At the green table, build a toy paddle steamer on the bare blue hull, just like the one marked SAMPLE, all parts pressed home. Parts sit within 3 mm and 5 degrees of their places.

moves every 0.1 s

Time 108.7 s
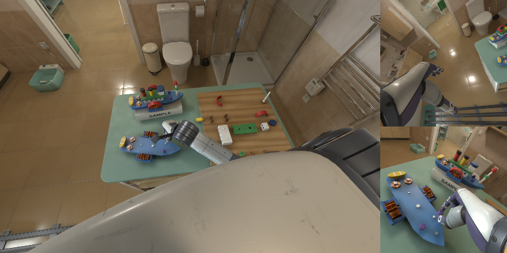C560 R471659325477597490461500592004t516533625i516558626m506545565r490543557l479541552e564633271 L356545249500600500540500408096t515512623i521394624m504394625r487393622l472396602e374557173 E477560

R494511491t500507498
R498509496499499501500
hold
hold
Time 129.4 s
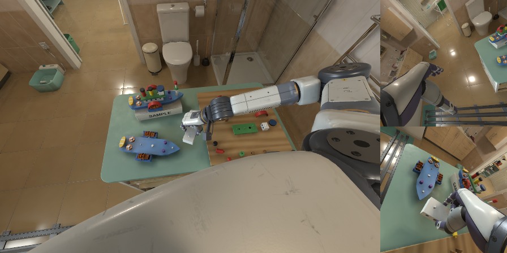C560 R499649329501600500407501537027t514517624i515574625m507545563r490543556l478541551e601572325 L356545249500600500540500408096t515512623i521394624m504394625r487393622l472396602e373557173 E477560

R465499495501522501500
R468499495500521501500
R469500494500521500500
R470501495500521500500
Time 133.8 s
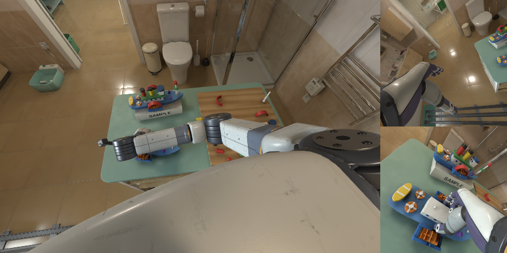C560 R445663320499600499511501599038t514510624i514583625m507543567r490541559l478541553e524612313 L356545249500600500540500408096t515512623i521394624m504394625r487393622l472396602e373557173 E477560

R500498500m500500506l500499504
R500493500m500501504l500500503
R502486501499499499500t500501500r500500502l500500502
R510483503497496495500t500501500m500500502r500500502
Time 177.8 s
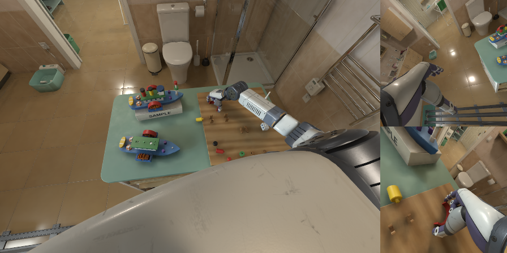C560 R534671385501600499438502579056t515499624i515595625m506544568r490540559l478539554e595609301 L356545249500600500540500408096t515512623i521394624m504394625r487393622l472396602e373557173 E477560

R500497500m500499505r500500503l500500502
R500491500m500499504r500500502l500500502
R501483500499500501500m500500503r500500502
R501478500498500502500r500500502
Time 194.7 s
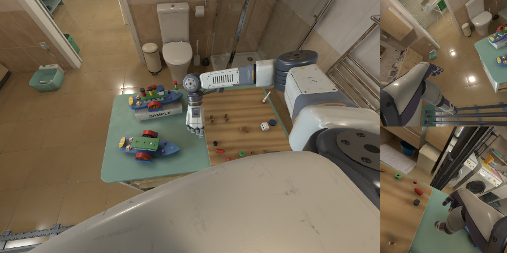C560 R514650333511599500500500400032t515514624i515579625m506543574r490540566l479539560e575573339 L356545249500600500540500408096t515512623i521394624m504394625r487393622l472396602e373557173 E477560

R559500511500497496500e537487489
R560500512500497496500
R560500512500497496500
R560500511500497496500
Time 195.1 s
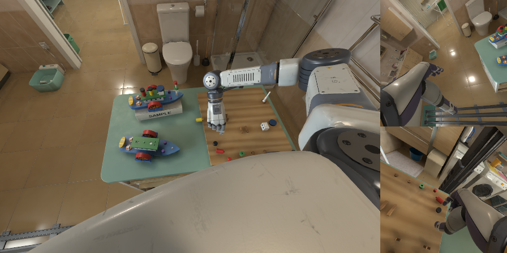C560 R537650337515599501504500400033t515514624i515579625m506544574r490540566l479539560e589568334 L356545249500600500540500408096t515512623i521394624m504394625r487393622l472396602e373557173 E477560

R560500510500497496500
R560501511500497496500e529487483
R560501511500497496500
R560501512500497496500
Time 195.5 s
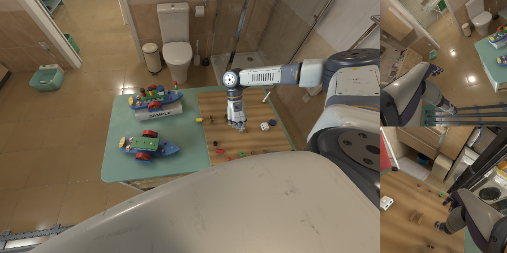C560 R561650342520598502508500400033t515514624i515579625m506544574r490540566l479539560e601564327 L356545249500600500540500408096t515512623i521394624m504394625r487393622l472396602e373557173 E477560

R560502511500497496500
R559503511500498497500
R557506510501498497500
R554508510501498497500
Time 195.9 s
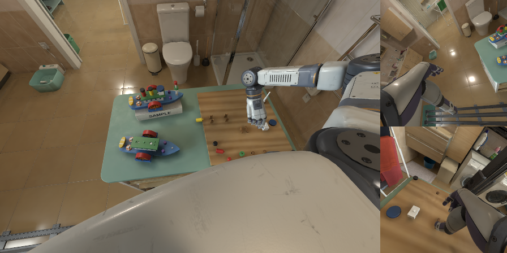C560 R583652346523597503511500401033t515514624i515579625m506544574r490540566l479539560e609562320 L356545249500600500540500408096t515512623i521394624m504394625r487393622l472396602e373557173 E477560

R547511508
R541514508500499498500
R531517506
R522518504500499499500e496503504
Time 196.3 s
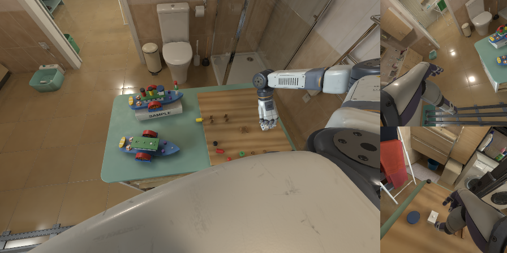C560 R598657349525597503512500401033t515514624i515579625m506544574r490540566l479539560e611562318 L356545249500600500540500408096t515512623i521394624m504394625r487393622l472396602e373557173 E477560

R512517502501499499500
R505514502
R501508501
R501504500
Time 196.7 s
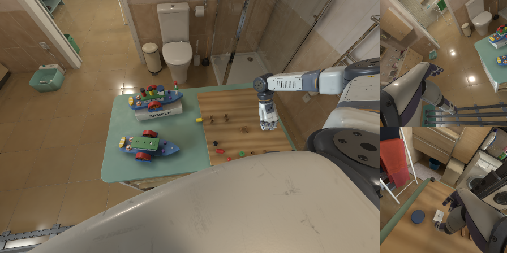C560 R601662350526597504513500401033t515514624i515579625m506544574r490540566l479539560e610564319 L356545249500600500540500408096t515512623i521394624m504394625r487393622l472396602e373557173 E477560

hold
hold
hold
R499503500
R499507500
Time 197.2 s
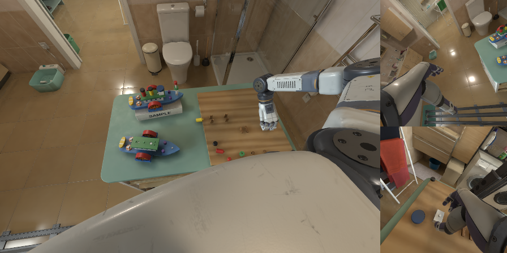C560 R601663350526597504513500401033t515514624i515579625m506544574r490540566l479539560e610564319 L356545249500600500540500408096t515512623i521394624m504394625r487393622l472396602e373557173 E477560

R499512500500499499500
R499514500
R499514500500500499500
R500513500t500506500i500495500
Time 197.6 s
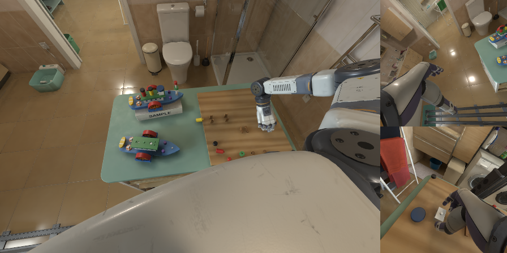C560 R600668349527596504514500401033t515514624i515579625m506544574r490540566l479539560e607567321 L356545249500600500540500408096t515512623i521394624m504394625r487393622l472396602e373557173 E477560

R500511500
R500508500t500506500
Rt500504500i500496500
R500502500t500504500i500496500
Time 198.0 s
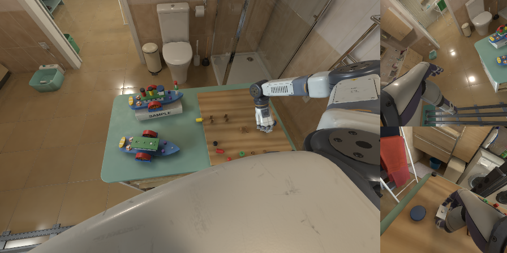C560 R600671349527596504514500401023t515521624i515574625m506544574r490540566l479539560e606569322 L356545249500600500540500408096t515512623i521394624m504394625r487393622l472396602e373557173 E477560

Rt500504500i500496500
Rt500504500i500496500
Rt500499500i500499500
Rt500506499i500494499m500500499r500500499l500500499
Rt501514497i501486497m500500497r500500497l501500497
Rt502521495i502481495
Rm500500497r500500497
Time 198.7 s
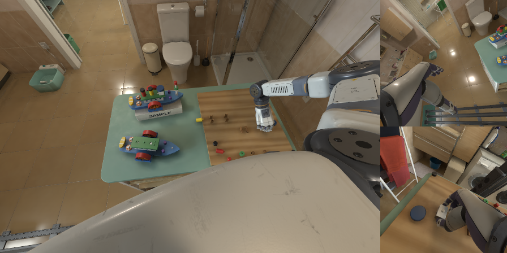C560 R600671349527596504514500401018t515524624i515570625m506544572r490540564l479539558e606569322 L356545249500600500540500408096t515512623i521394624m504394625r487393622l472396602e373557173 E477560

R500496500t502521494i503480494m500500497r500500497l501500497
R500491500m500500497
R498482500t501520494m500500497r500500497
R495474499m500500497r500500497l500500498
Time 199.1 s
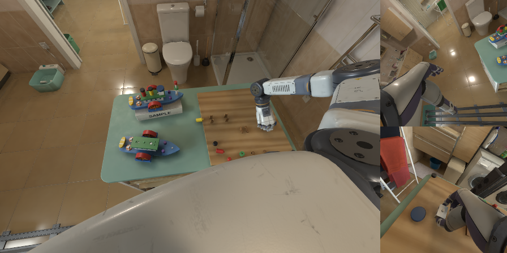C560 R600668349527596504514500401017t515525624i516570625m506544568r490540561l479539555e607567321 L356545249500600500540500408096t515512623i521394624m504394625r487393622l472396602e373557173 E477560

R488466498500501500500
R478461496m500500497r500501497l500500498
R466462493500502500500
R456468490
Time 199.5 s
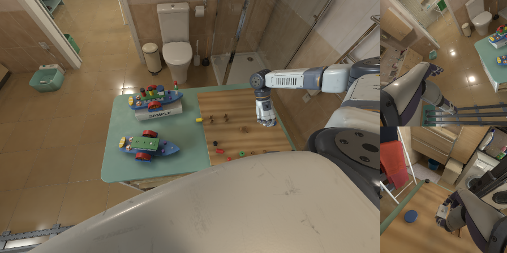C560 R593654348527596504512501401017t515525624i516570625m506544565r490541558l479539553e611562318 L356545249500600500540500408096t515512623i521394624m504394625r487393622l472396602e373557173 E477560

R448476489499503500500t502520495m500501498r499501499l500501499e491497510
R443483489499503500500e485500515
R442490489499503500500e480502519
R440494488500503500500r500501499l500501499
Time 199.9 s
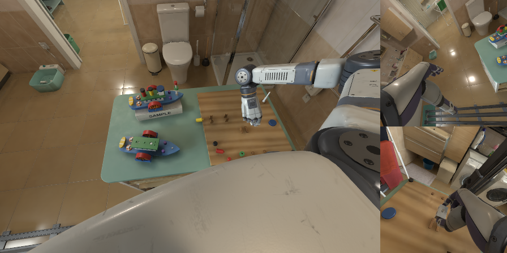C560 R574647344527596503509501400018t515525624i516570625m506545563r490541557l479540552e606561323 L356545249500600500540500408096t515512623i521394624m504394625r487393622l472396602e374557173 E477560

R441497487500503500500
R440498487500503501500
R441500487499503501500
R440500488499504501500e464510521
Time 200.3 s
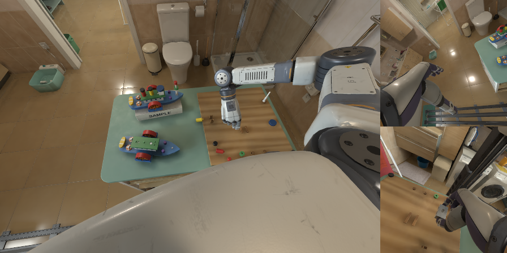C560 R549645338527596502505500400018t515525624i516570625m506545563r490542556l478541551e595565331 L356545249500600500540500408096t515512623i521394624m504394625r487393622l472396602e373557173 E477560

R441501488e462509520
R441500488500503500500e460510518
R440500488500503501500e459510516
R441500487500504501500e457509514
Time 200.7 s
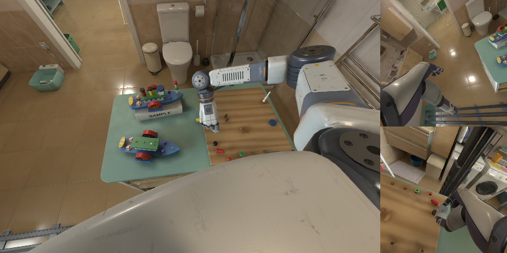C560 R528645334527596500501500400018t515525624i516570625m506545563r490542556l478541551e580569338 L356545249500600500540500408096t515512623i521394624m504394625r487393622l472396602e373557173 E477560

R441500488500504501500
R441500487500503501500
R441500488500503501500
R440500487500503501500
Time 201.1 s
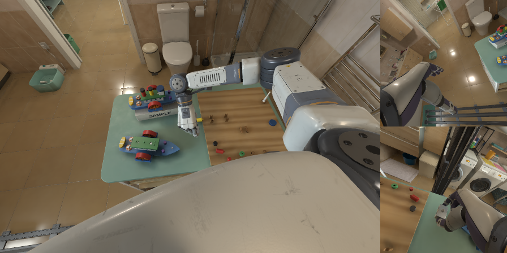C560 R506645329526596499497500400018t515525624i516570625m506545563r490542556l478541551e562573342 L356545249500600500540500408096t515512623i521394624m504394625r487393622l472396602e373557173 E477560

R440500488500503501500e448507502
R440501487500502500500e447505499
R442502488501502500500e447505496
R445503488500502501500t503520494r500501500l500501500e450506493
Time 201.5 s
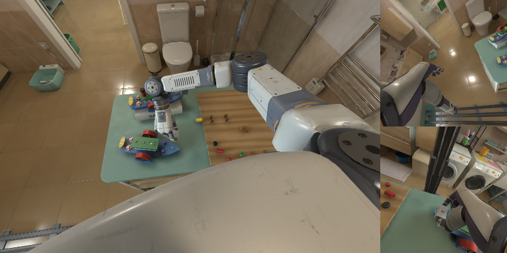C560 R480646323526596498493500400018t515525624i516570625m506545563r490542556l478541551e541576341 L356545249500600500540500408096t515512623i521394624m504394625r487393622l472396602e373557173 E477560

R451503490500502501500
R457504491
R464505493501501501500
R471507494501501501500
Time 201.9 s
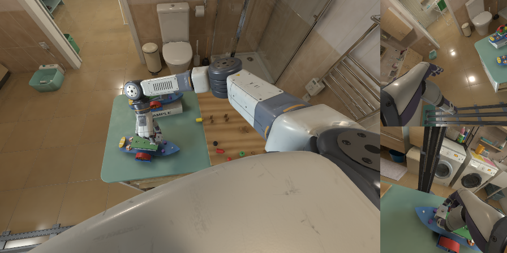C560 R464647319526596497491499400018t516525624i516570625m506545563r490543556l478542551e525578337 L356545249500600500540500408096t515512623i521394624m504394625r487393622l472396602e373557173 E477560

R480508496
R489510497
R495508499
hold
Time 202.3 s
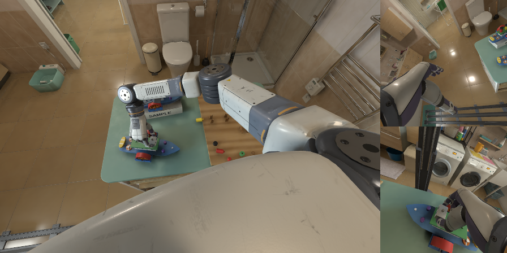C560 R457650318526597497490500400018t516525624i516570625m506545563r490543556l478542551e519581334 L356545249500600500540500408096t515512623i521394624m504394625r487393622l472396602e373557173 E477560

hold
hold
hold
R500502501499500499500
R499504502498499498500
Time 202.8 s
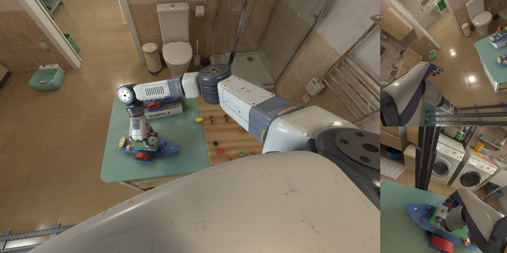C560 R457651318526597497490500400018t516525624i516570625m506545563r490543556l478542551e519581334 L356545249500600500540500408096t515512623i521394624m504394625r487393622l472396602e373557173 E477560

R499505502
R500505501
R500505501
R500505500
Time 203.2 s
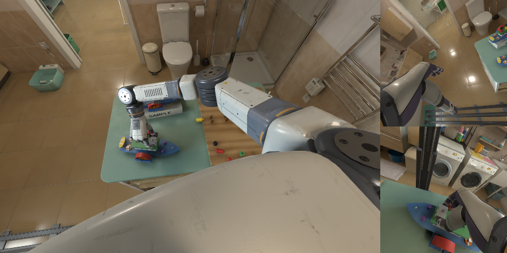C560 R457653319527596496491498400018t516525624i516570625m506545563r490543556l478542551e517582332 L356545249500600500540500408096t515512623i521394624m504394625r487393622l472396602e374557173 E477560

R500506500
R500506500
R500504500
hold
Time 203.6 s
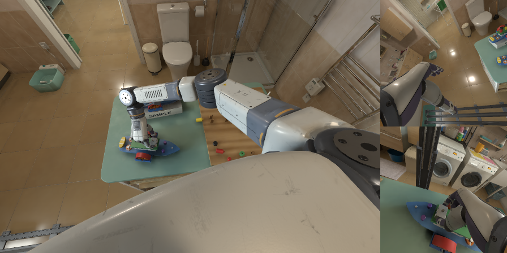C560 R457655319527596496491498400018t516525624i516570625m506545563r490543556l478542551e516583331 L356545249500600500540500408096t515512623i521394624m504394625r487393622l472396602e373557173 E477560

hold
Rt501515496i501485496
Rt500505499i500495499
Rt500499500i500501500
